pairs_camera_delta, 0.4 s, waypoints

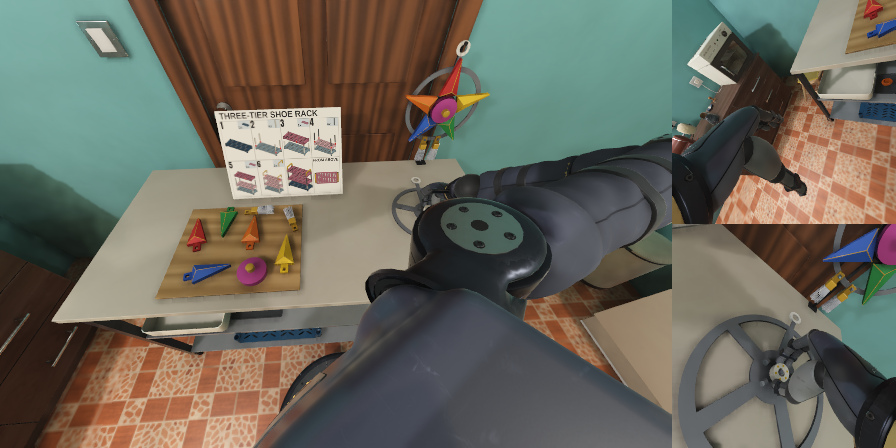R 331 -59 799, 1 60 80, -1 -80 60, 23, tips 14 27 124, 24 64 125, 6 66 125, -10 43 56, -22 42 51. L -464 409 235, 0 61 79, 76 52 -40, 96, tips 15 12 123, 21 -106 124, 4 -106 125, -13 -107 122, -28 -104 102. Base. Head -49 52. Camera 625, 0 -61 -79

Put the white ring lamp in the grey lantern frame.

R: position x=+0 y=+1 z=+1 grip=-3 thumb thumb_x=-1 thumb_y=+0 thumb_z=+0 index index_x=+0 index_y=-1 index_z=+0 middle middle_x=+0 middle_y=-1 middle_z=+0 ring ring_x=+0 ring_y=+0 ring_z=+0 little little_x=+0 little_y=+0 little_z=+0 | L: position x=+0 y=+0 z=+0
